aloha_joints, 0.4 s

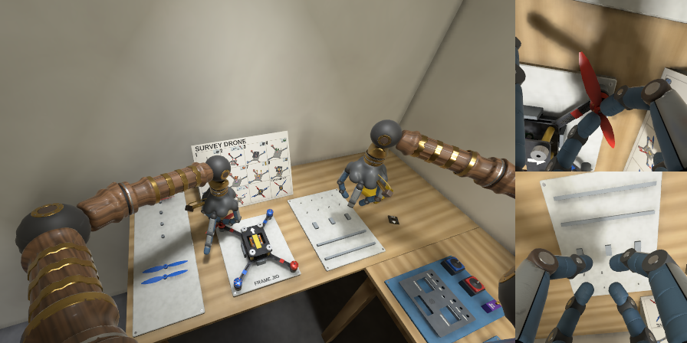R joints 76 77 -92 121 77 -95 7, 552 -399 189, 0 0 -100, 80 61 0, 38, tips 0 -29 179, 29 0 179, 0 29 179, -29 1 179. L joints 30 77 -103 92 76 -78 -60, 686 73 54, 0 0 -100, 58 82 0, 8, tips 0 13 162, 133 0 168, 0 -15 161, -133 0 167. Torso joints 429. Base. Camera 116 170 852, 68 -28 -68, -33 -94 6
[0.519, 1.336, -1.799, 1.601, 1.319, -1.353, -1.047, 0.04, 0.000, 0.013, 0.162, 0.133, 0.000, 0.168, 0.000, -0.015, 0.161, -0.133, 0.000, 0.167, 1.334, 1.339, -1.602, 2.108, 1.349, -1.660, 0.116, 0.20, 0.000, -0.029, 0.179, 0.029, 0.000, 0.179, 0.000, 0.029, 0.179, -0.029, 0.001, 0.179, 0.429, 0.000, 0.000, 0.000]

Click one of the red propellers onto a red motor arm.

[0.521, 1.340, -1.794, 1.611, 1.321, -1.361, -1.040, 0.00, 0.000, 0.003, 0.156, 0.137, 0.000, 0.165, 0.000, -0.001, 0.154, -0.130, 0.000, 0.170, 1.337, 1.340, -1.600, 2.113, 1.351, -1.661, 0.118, 0.20, 0.000, -0.029, 0.179, 0.029, 0.000, 0.179, -0.001, 0.030, 0.179, -0.029, 0.000, 0.179, 0.429, 0.000, 0.000, 0.000]
